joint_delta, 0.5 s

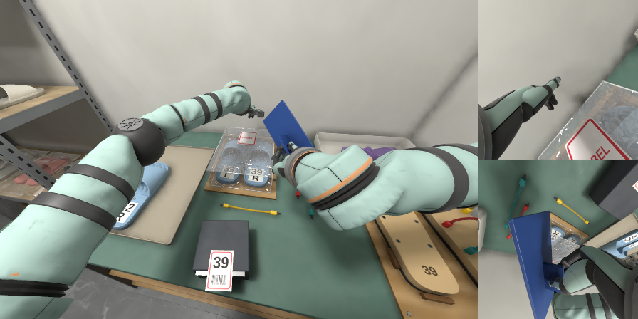R joints 102 49 -66 134 75 -106 -18, 499 -28 1071, 100 -5 0, 3 57 -82, 0, tips 13 32 104, 18 44 106, 4 45 105. L joints 104 33 -83 45 85 -55 56, 783 103 966, 19 -1 -98, -98 9 -19, 0, tips 54 -81 67, 19 -68 88, 4 -71 93. Torso joints 177. Base. Head 11 30. Camera 195 17 1299, 72 17 -67, 19 -98 -4

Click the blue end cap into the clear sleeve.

R471416437502402600211500t506535478i497473483m501488493 L498484502471497511485500m500500500 B500500500
